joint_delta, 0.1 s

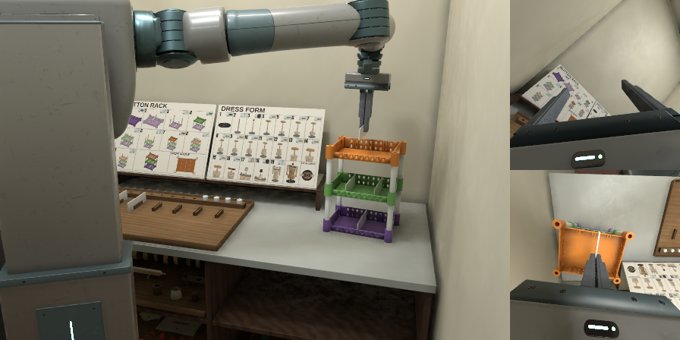R joints 69 106 -79 82 -82 81 14, 288 -823 337, 0 1 -100, 61 79 1, 2. L joints -8 21 -24 121 -17 9 92, 524 67 347, 74 -56 37, -57 -25 78, 128. Torso joints 832. Base. Camera -1023 -166 624, 93 -22 -28, -23 -97 0

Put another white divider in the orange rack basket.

R491495486427508487435499 B500500500
